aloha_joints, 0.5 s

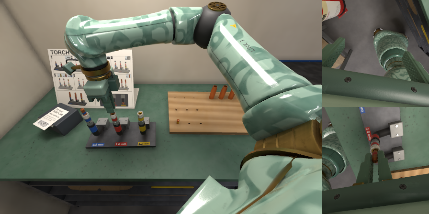R joints 118 31 -102 98 137 -103 46, 503 -127 206, 0 0 -100, 78 -62 0, 11. L joints 144 65 -109 122 158 -122 98, 383 290 298, 0 0 -100, 0 -100 0, 110. Torso joints 271. Base. Head -40 44. Camera 157 -53 510, 55 -46 -69, -64 -77 0
[2.522, 1.130, -1.906, 2.137, 2.766, -2.122, 1.718, 1.00, 2.056, 0.535, -1.772, 1.707, 2.390, -1.804, 0.801, 0.10, 0.271, 0.000, 0.000, 0.000, -0.698, 0.766]

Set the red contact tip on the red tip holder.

[2.522, 1.130, -1.906, 2.137, 2.766, -2.122, 1.718, 1.00, 2.051, 0.537, -1.773, 1.711, 2.382, -1.799, 0.802, 0.00, 0.271, 0.000, 0.000, 0.000, -0.698, 0.766]
